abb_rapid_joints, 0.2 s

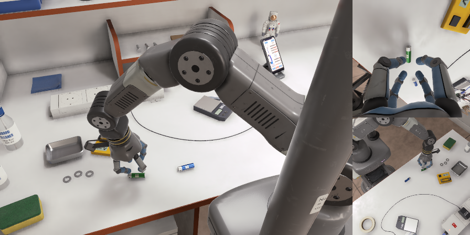R joints -50 49 87 -18 50 124, 333 296 61, 13 -20 -97, 46 -85 24, 33, tips 0 -24 123, 22 0 122, 0 22 122, -22 0 122. Torso joints 177. Camera -201 340 662, 73 -23 -64, -31 -95 -1
MoveAbsJ [-50.3,48.6,87.1,-17.5,49.5,123.7], vmax, fine, tool0;
g_MoveTo 32.5;
Set_thumb [0.0,-23.8,123.0];
Set_index [22.1,0.0,122.2];
Set_middle [0.0,22.1,122.2];
Set_ring [-22.1,0.0,122.2];
Set_torso [177.0];

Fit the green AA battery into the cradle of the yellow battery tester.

MoveAbsJ [-51.1,51.7,85.9,-19.2,47.8,126.2], vmax, fine, tool0;
g_MoveTo 36.7;
Set_thumb [0.0,-24.7,123.4];
Set_index [24.9,0.0,122.9];
Set_middle [0.0,24.9,122.9];
Set_ring [-24.9,0.0,122.9];
